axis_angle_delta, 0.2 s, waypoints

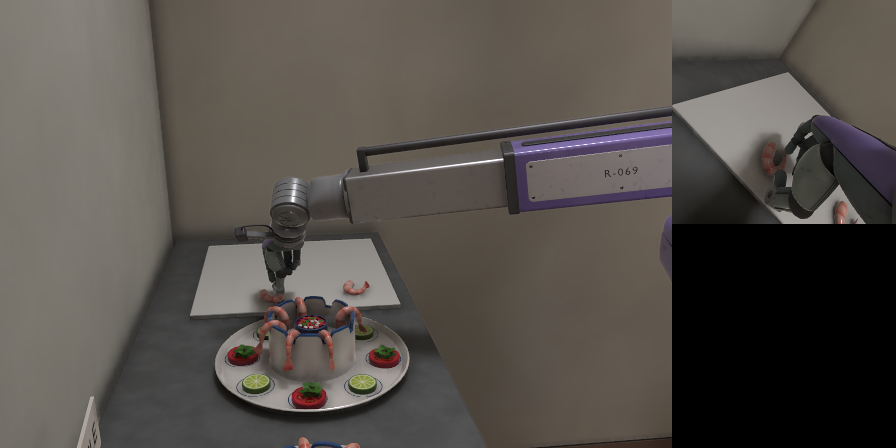R 814 -28 41, 0 0 -100, 52 -85 0, 10, tips 18 27 104, 18 68 105, 6 37 87, -9 31 79, -18 32 70. Base. Camera 396 1002 532, 26 -91 -31, -96 -27 -1

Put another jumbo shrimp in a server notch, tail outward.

position: 0.0 0.0 -0.3; rotation: -0.03 0.58 0.81 0.1; thumb: 0.0 0.0 0.0; index: 0.0 0.0 0.0; middle: 0.0 -0.1 0.0; ring: 0.0 0.0 -0.1; little: 0.0 0.0 0.1
base: 0.0 0.0 0.0
